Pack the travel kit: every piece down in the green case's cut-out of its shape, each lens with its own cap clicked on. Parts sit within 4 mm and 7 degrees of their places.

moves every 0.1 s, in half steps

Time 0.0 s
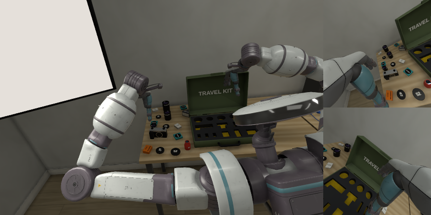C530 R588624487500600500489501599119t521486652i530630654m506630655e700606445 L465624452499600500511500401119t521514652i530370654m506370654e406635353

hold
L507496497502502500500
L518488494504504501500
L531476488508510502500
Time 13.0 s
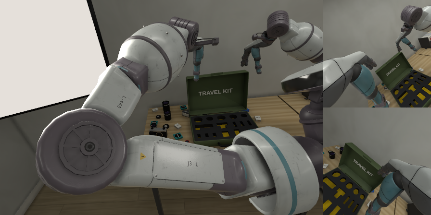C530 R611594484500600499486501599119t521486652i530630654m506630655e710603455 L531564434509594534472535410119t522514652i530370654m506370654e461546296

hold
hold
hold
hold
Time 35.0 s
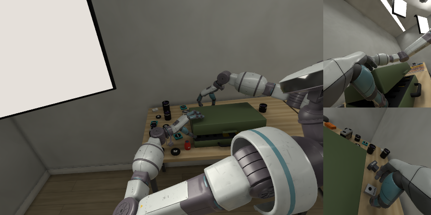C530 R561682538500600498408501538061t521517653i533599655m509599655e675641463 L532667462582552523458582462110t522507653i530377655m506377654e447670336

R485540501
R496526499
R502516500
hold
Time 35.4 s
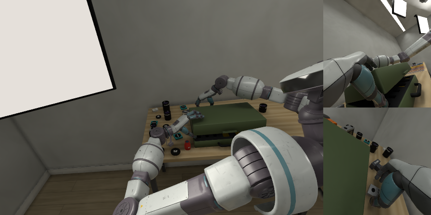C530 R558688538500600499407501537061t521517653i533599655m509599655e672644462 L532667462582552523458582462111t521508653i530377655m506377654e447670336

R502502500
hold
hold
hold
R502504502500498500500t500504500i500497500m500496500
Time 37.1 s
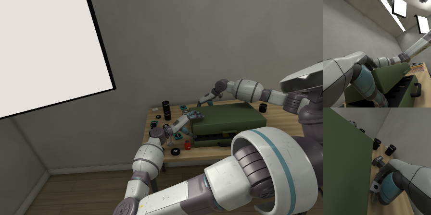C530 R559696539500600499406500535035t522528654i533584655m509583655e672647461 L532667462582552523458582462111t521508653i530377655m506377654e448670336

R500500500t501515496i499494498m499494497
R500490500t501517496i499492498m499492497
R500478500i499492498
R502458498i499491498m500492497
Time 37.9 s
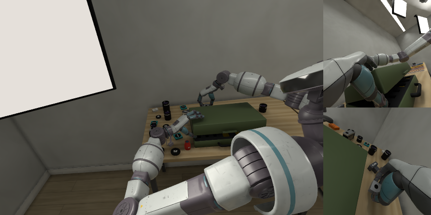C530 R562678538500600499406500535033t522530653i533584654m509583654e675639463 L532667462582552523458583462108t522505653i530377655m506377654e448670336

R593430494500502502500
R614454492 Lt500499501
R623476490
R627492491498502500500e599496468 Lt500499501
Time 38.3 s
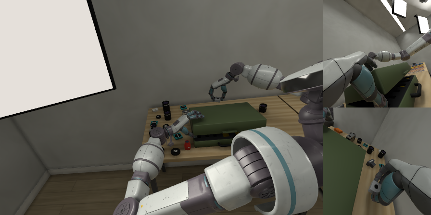C530 R585667536499600500407499536033t522530653i533583654m509583654e695636459 L532667462582552523458583462110t521507653i530377655m506377654e448670336

R627498491
R627500491
R627502491 Lt501497501
R627502489498502500500e586498451
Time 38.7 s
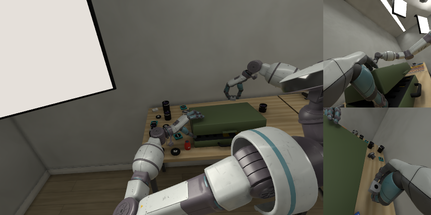C530 R612666534499600500407499536033t522530653i533583654m509583654e715636450 L532667462582552523458582462111t521508653i530377655m506377654e448670335

R626502484e588494445
R623500471500502498500e587494441
R618500458e586494435
R607502439498502500500e588492425
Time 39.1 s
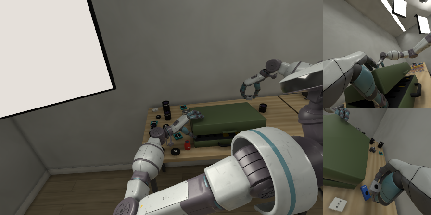C530 R639667528500600500407499538033t522530653i533583654m509583654e735635436 L532667462582552523458582462111t521508653i530377655m506377654e447670336

R595500422e588490417
R576500404e585486412 Lt501496501
R558502392e579480409
R544510385498502500500
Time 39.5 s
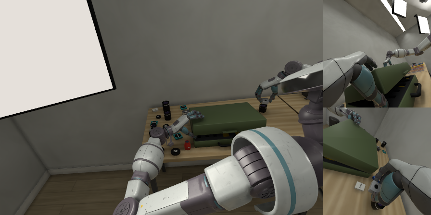C530 R656667508499600500408499539033t522530653i533583654m509583654e754632417 L532667462582552523458582462111t521508653i530377655m506377654e447670336

R536520383
R529546394 Lt501495501
R523568411
R515582442
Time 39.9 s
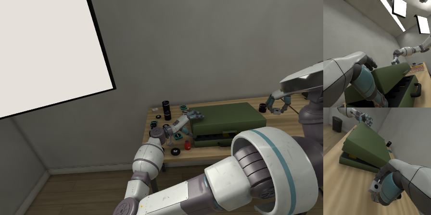C530 R663676485500600500408500540033t522530653i533583654m509583654e766628396 L532667462582552523458583462110t521507653i530377655m506377654e448670336

R508582471
R502572490 Lt502496501
R500558498e500508498
R500540500e500500502
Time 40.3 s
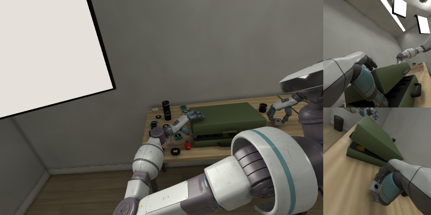C530 R664691481499600499408500540033t522530653i533583654m509583654e767629393 L532667462582552523458582462110t522507653i530377655m506377654e447670336

R500526500e500504500
R500514500
R500508500
Lt501497501
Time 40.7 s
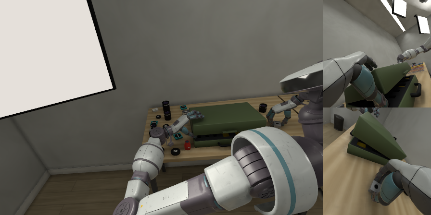C530 R664695481499600499408500540033t522530653i533583654m509583654e767630393 L532667462582552523458582462110t522507653i530377655m506377654e448670336

hold
hold
Rt501508498i500496499m500496498
R502498500t499500500i500499500m500499500
Rt500499500i500501500m500501500
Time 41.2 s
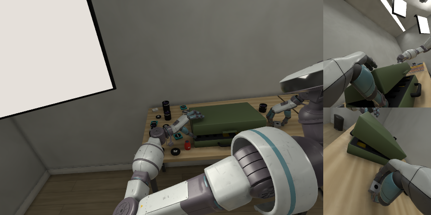C530 R664695481499600499408500540035t521528653i534584655m509583655e767630393 L532667462582552523458582462111t521508653i530377655m506377654e447670336

R500498500
Rt501500500i500502500m500501500
R500496498m500501500 Lt501495501
R500484498t500496500i500506500m500506500
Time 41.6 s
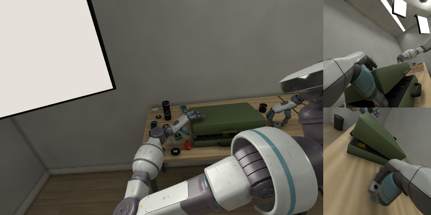C530 R664694481499600499408500540037t522528653i534586655m509585655e767630393 L532667462582552523458582462110t521507653i530377655m506377654e447670336

R500468500t500491500i500509500m500510500
R500450500t500489500i500511500m500512500
R500432500t500488500i500511500m500512500
R498412502t500489500i500511500m500511500
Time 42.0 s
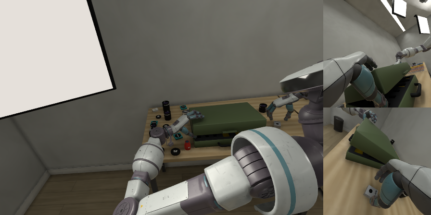C530 R664682481499600499408500540063t522516653i534599655m509599655e768628393 L532667462582552523458582462110t521507653i530377655m506377654e448670336

R489400504500502500500t500489500i500512500m500511500
R471396512t500489500i500512500m500511500e484490537
R451402520498502500500t500491500i500509500m500509500e473498560
R428422531498504500500t500495500e458508581
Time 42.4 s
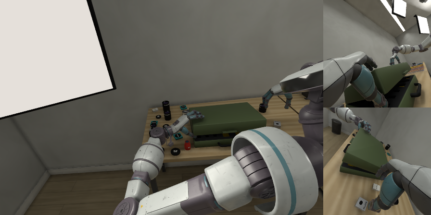C530 R656660485499600499409500541088t521503653i534612655m509612655e764626400 L532667462582552523458582462110t521507653i530377655m506377654e448670336

R411442540500506500500 Lt502496501
R400464544500506500500
R394482544500506500500
R390494546502506500500
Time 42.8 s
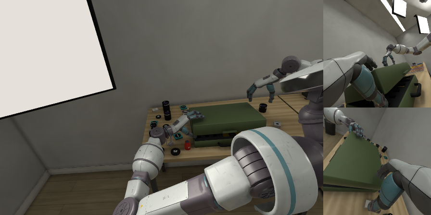C530 R633653494500600498411500545090t521502653i534613655m509613655e750630422 L532667462582553523458582462110t521507653i530377655m506377654e447670336

R390498546502506500500e418510586
R390502546502506500500e415504580 Lt501497501
R391502548502506500500e410508575
R391502548502506502500e409504568
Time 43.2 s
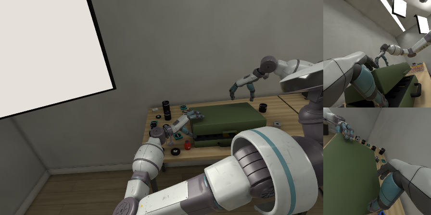C530 R609653505500600498413501549090t521502653i534613655m509613655e730632441 L532667462582553523458582462111t521508653i530377655m506377654e448670336

R390502546502506502500
R390500546502508500500
R392502546502508500500 Lt501495501
R391502548502506500500
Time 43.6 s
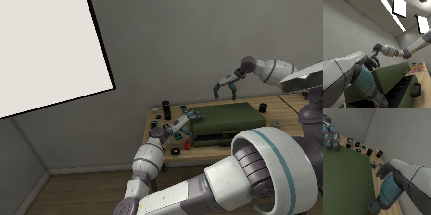C530 R585653515500600498416501554090t521502653i534613655m509613655e708632454 L532667462582553523458582462111t521508653i530377655m506377654e447670336

R391504548504506501500e399492541
R389502548503506503500e396488537
R392502546502506502500e393486532
R392504546502506500500
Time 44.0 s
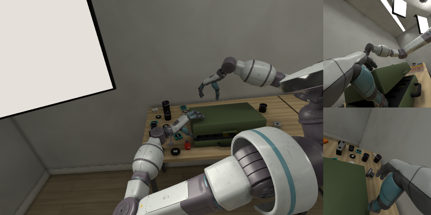C530 R560653525500600498418501558090t521502653i534613655m509613655e684629463 L532667462582553523458582462110t521507653i530377655m506377654e447670336

R391504548504506501500
R391510548503506503500
R393518548502506502500
R398536545502506500500e387492500
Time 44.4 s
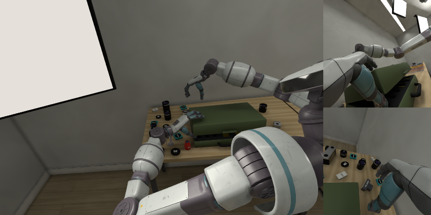C530 R536656535499600497421501561090t521502653i534613655m509613655e658627466 L532667462582553523458582462110t521507653i530377655m506377654e447670336

R407554541504506501500
R434576533504506501500
R460590522
R483584513
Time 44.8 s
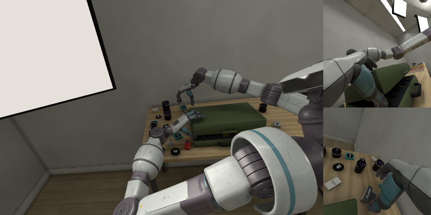C530 R523671541500600498423501564090t521502653i534613655m509613655e639630464 L532667462582552523458582462110t521507653i530377655m506377654e447670336

R497570505 Lt501497501
R503550503
R504532501e511514496
R504516501
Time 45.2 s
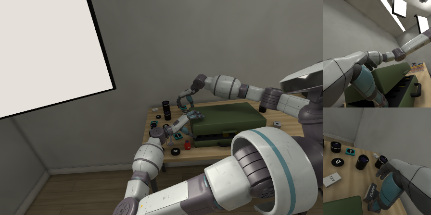C530 R523681541499600499423500563090t521502653i534613655m509613655e639636463 L532667462582552523458582462111t521508653i530377655m506377654e447670336

R504508501
hold
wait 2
Ri500501500m500499499 Lt502495501
Rt500496500i497505500m498484496
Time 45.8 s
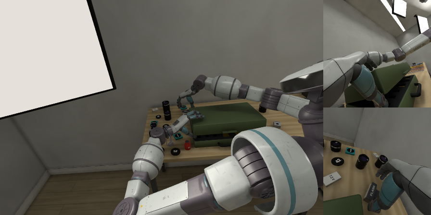C530 R523682541499600499423500563090t521502653i534613655m509612654e639636463 L532667462582552523458582462110t521507653i530377655m506377654e448670336

Rt500491500i493511500m497458478
Rt500486499i492513499m499449456
Rt500488499i492509499m501460445
Ri494506498 Lt501496501
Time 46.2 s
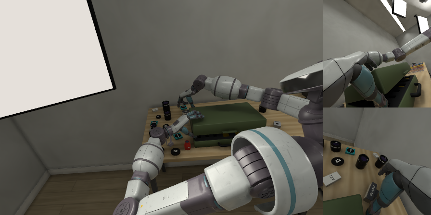C530 R523682541499600499423500564085t521487652i524628654m508557604e639636463 L532667462582552523458582462110t522507653i530377655m506377654e448670336

hold
Rm500498494
Rt500499500m500499498
R500504500t500507501i500496501 Lt501497501
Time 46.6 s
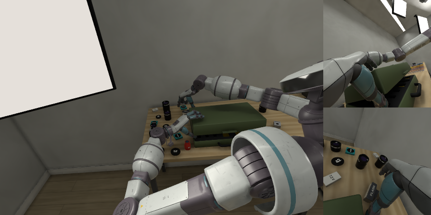C530 R523682541499600499423500563085t521486652i522630653m508554593e639636463 L532667462582552523458582462110t521507653i530377655m506377654e448670336

R500512500t500511501i500493502
R502522500t500512501i500490501
R502534500502502500500t500511501i499490501
R502536500i499489500
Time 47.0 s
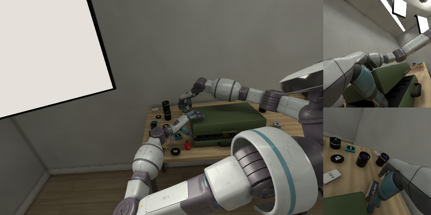C530 R523688541499600500423500564064t521501656i521618655m508554593e639639463 L532667462582552523458582462111t521508653i530377655m506377654e448670336

R502530500i500490500 Lt501495501
R502516500500500498500t500501498i500490500
R500508500t500504499i500496500
R500502500500500500500t500508499i500496500
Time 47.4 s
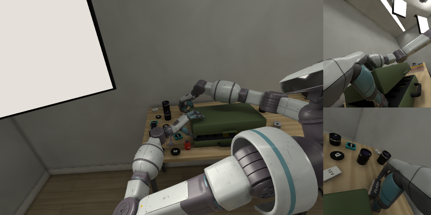C530 R523691542500600500423500564055t521505653i521608655m508554593e639641462 L532667462582552523458582462110t521507653i530377655m506377654e448670336

Rt500502500i500496500m500500499
Ri500499500m500500499
Rt500501500m500501500
Rt500505500i500497500m501500500
Rt500501500i500498500m500500501
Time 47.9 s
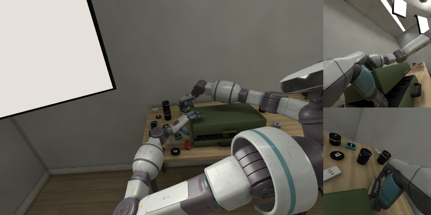C530 R523691542500600500423500564051t521509653i521605655m508555593e639641462 L532667462582552523458582462110t521507653i530377655m506377654e448670336

Rt500502500i500495500 Lt502496501
R500502500t500504500i500495500
Lt502497501
Rt500505500i500495500
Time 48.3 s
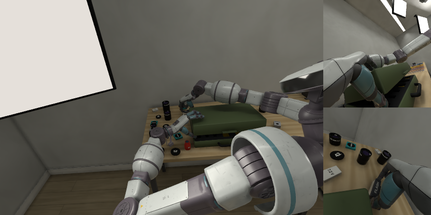C530 R523691542500600500423500564043t521513653i521599655m508554593e639641462 L532667462582552523458582462111t522508653i530377655m506377654e448670336

Rt500505500i500495500
Ri501495500m500500499 Lt501496501
Rt501513499i502488499m500500496
Rt501521498i503480497
Rt501522498i502479497m500500496
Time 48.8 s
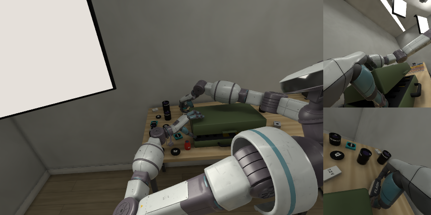C530 R523691542500600500423500564041t521515653i522597655m508554590e639641462 L532667462582552523458582462111t521508653i530377655m506377654e448670336

R502494498t501523497i502478496m500500496
R502486498m500500496
R514476501500506500500m500500496
R534468505500512500500m500500496e535482510
